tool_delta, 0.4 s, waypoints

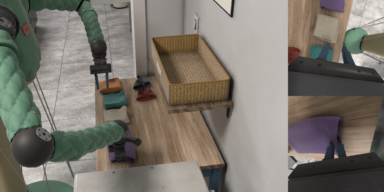R -148 1075 1236, -5 96 28, 18 28 -94, 12. L -250 930 1643, 5 93 -37, -99 0 -14, 40. Base. Camera 1871, -2 52 86, 100 3 0

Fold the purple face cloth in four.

R500496504501500500493 L500500500 B500500500
